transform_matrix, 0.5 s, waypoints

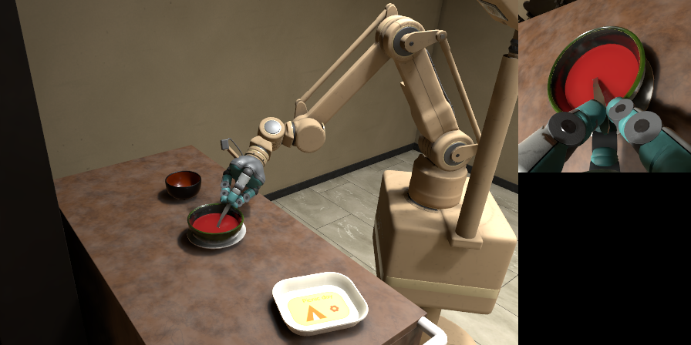R 593 336 991, 32 82 -48, 35 -57 -75, 5, tips 0 -11 119, 12 7 121, -13 7 122. Camera 391 1279 1570, 13 -88 -46, -99 -15 3
matrix: 0.882 0.348 0.318 0.593 -0.071 -0.569 0.820 0.336 0.467 -0.745 -0.476 0.991; gripper: 0.005; thumb: 0.000 -0.011 0.119; index: 0.012 0.007 0.121; middle: -0.013 0.007 0.122

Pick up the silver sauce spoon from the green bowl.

matrix: 0.882 0.349 0.318 0.593 -0.071 -0.568 0.820 0.336 0.467 -0.745 -0.477 0.991; gripper: 0.011; thumb: 0.000 0.012 0.100; index: -0.015 -0.008 0.092; middle: 0.016 -0.009 0.092
